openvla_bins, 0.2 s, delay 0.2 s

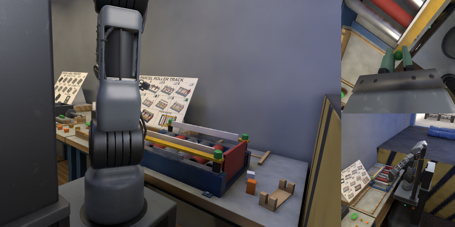R -140 25 720, 40 89 22, 14 18 -97, 21. Base. Camera 299, 6 -98 -17

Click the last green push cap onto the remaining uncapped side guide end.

128 132 129 127 128 128 0 128 128 128
